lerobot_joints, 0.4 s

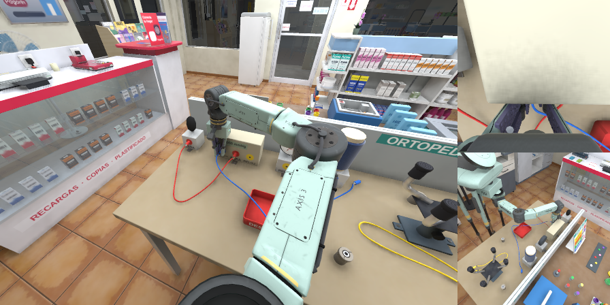R joints 37 105 -91 84 -75 91 -114, 793 60 55, 0 -1 -100, -32 -95 1, 12. Torso joints 578. Base. Camera 240 3 517, 76 3 -64, 3 -100 0
{"j1.pos": 36.9, "j2.pos": 104.8, "j3.pos": -90.9, "j4.pos": 84.5, "j5.pos": -75.4, "j6.pos": 90.7, "j7.pos": -113.7, "grip.pos": 10, "t1.pos": 577.9, "forward.pos": 0.0, "left.pos": 0.0, "turn_left.pos": 0.0}

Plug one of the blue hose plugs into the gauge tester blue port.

{"j1.pos": 37.7, "j2.pos": 105.0, "j3.pos": -90.6, "j4.pos": 85.9, "j5.pos": -75.7, "j6.pos": 90.3, "j7.pos": -112.5, "grip.pos": 0, "t1.pos": 577.9, "forward.pos": 0.4, "left.pos": -0.1, "turn_left.pos": 0.0}
